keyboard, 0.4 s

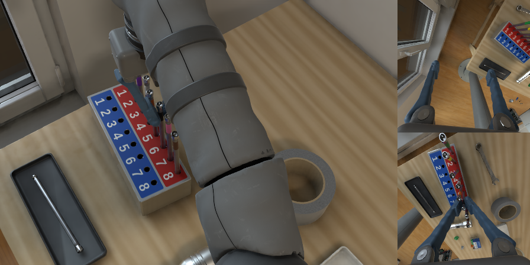R -43 562 394, 0 100 0, 93 0 38, 6. L -333 472 496, 0 100 0, 80 0 -60, 124. Camera 713, 2 84 54, 100 -2 0

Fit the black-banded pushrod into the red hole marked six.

R> z25
